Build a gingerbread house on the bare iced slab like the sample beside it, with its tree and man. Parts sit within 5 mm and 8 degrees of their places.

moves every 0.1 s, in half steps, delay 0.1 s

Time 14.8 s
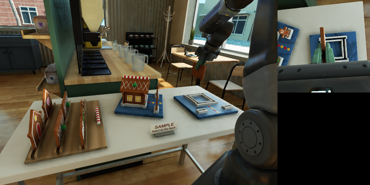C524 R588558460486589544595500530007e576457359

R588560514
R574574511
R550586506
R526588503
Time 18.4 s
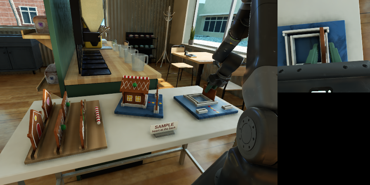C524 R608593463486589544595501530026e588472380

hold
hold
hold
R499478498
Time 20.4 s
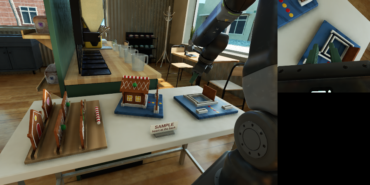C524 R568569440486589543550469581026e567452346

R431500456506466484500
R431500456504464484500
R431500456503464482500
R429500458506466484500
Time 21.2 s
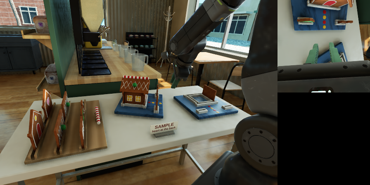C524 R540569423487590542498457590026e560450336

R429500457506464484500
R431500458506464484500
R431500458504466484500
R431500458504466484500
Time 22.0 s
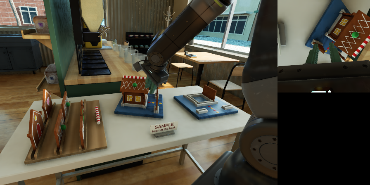C524 R508569404487590541441460570026e551450329

R429500458504464484500
R431500458504466484500
R431500458504466484500
R431500458504464484500
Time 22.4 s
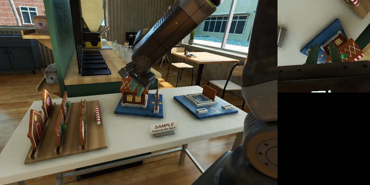C524 R493569396488590541421466551026e545451327

R431500458504464486500
R433502457504464486500
R431502458504464484500
R431504458506464484500
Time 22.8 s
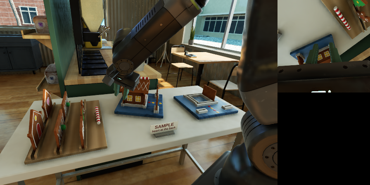C524 R478570387488590541407475526026e537453325

R432506460504464484500
R432508460504464486500
R432510460504466486500
R433514457504466484500
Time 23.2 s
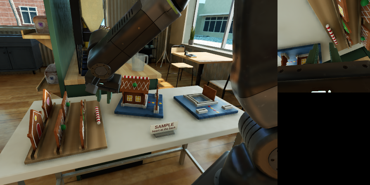C524 R463572378488591541401486500026e528456323

R434522459504464484500
R439534462504468486500
R449542469503472489500
R469544480502482493500
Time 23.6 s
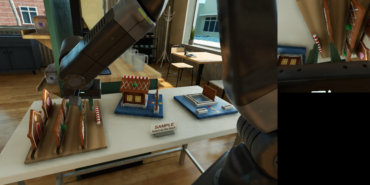C524 R449578370488591541403498476026e516462321

R489536491
R501522498
hold
hold
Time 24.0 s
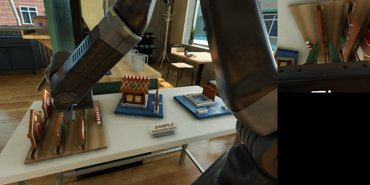C524 R446584368488591540404500471026e512465321

hold
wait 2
R504496501
hold
R504498501
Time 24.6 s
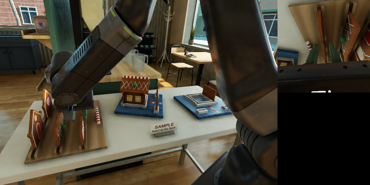C524 R446584368488591540404500471026e512465321

hold
hold
R504510501500498500500
R506524500501496502500
R504534501
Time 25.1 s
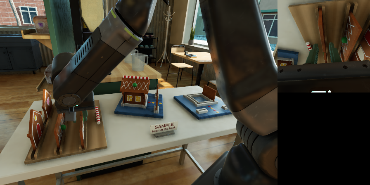C524 R446586368488591540405500470026e512465322

R504538501
R502534501
R502526499
R504512499
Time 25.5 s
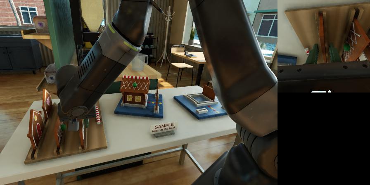C524 R446594368487590540405500469026e506469323

R504504499
hold
hold
R502498501500500500480
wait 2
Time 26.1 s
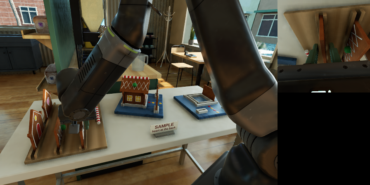C524 R447595368487590540405500469026e506469323

hold
hold
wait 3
R502478499
R504456501
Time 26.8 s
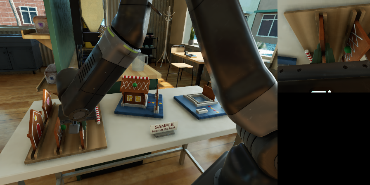C524 R447594368487591540405500469007e507468323

R509430503500504500500
R517416509500510500500
R533418519500522500500
R551434531500532500500
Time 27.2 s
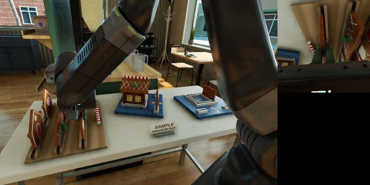C524 R448582369488591541404500472007e514463322

R560452539500536500500
R564466539500538500500
R564476539500540500500
R563482537500540500500
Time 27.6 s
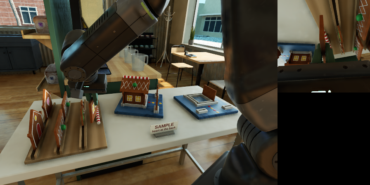C524 R461570377500591542400499501007e525457323

R563488537500540500500
R563492537501538498500
R563494537501538498500
R563496537500538500500
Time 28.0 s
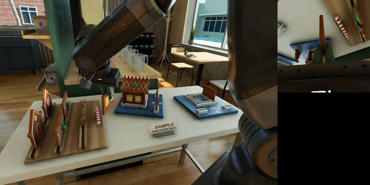C524 R473568384511591541403500526007e528456326

R565496537500540500500
R565496535500540500500
R561498536500538500500
R561498536500538500500
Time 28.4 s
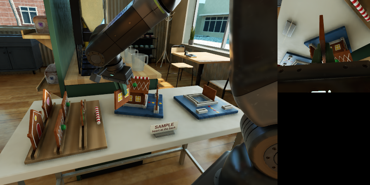C524 R486568392522591536415500553007e531456330

R563498536502538499500
R562498534502538499500
R562498534500540500500
R560498534499540498500
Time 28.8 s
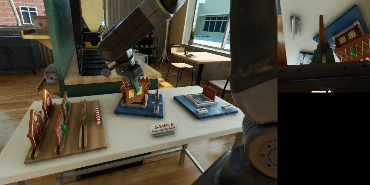C524 R501567401532591528436499577007e533456336

R560498534499538498500
R560498534500538500500
R562496534500538500500
R560496534502538499500
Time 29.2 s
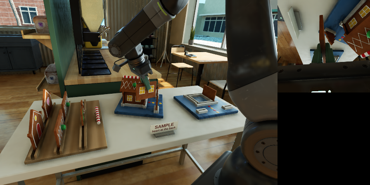C524 R513567408539591517461500592007e536457343

R560498532502538499500
R560498532500540500500
R558498533500540500500
R558498533500538500500
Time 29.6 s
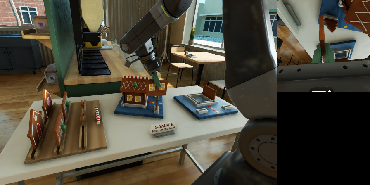C524 R526567416542591505489500599007e538459350

R558498533500538500500
R558498533500538500500
R558498533501538498500
R558496533501538498500
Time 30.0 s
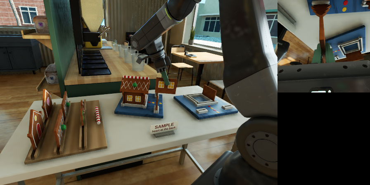C524 R538567423541591493517500599007e542461358

R558498533500538500500
R558498533500538500500
R555498532500540500500
R553498532500540500500
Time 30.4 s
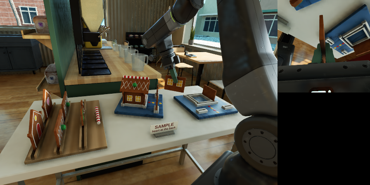C524 R549567429539591483541500591007e546464365

R556500533502538499500
R556502533502538499500
R554504534500538500500
R554506534500538500500
